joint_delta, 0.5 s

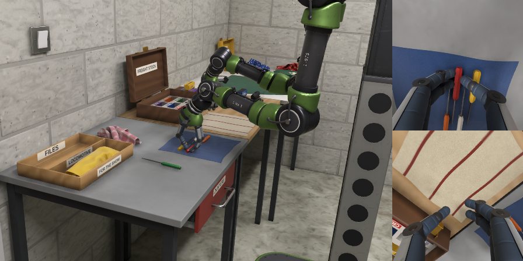R joints -1 5 104 -25 -78 -141, 545 -257 887, 0 0 -100, -77 64 0, 27, tips 0 -23 146, 12 22 147, -12 22 147. L joints -21 -3 101 -16 -61 -155, 493 88 818, 0 0 -100, 100 1 0, 8, tips 0 13 145, 12 -12 147, -12 -12 147. Torso joints 663. Base. Camera -34 1423 1381, 33 -88 -33, -93 -37 5

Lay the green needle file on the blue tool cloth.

R500500500500500500501t500500500i500500500m500501500 L498503528481459528510t500504500i500494500m500495500 B500500500
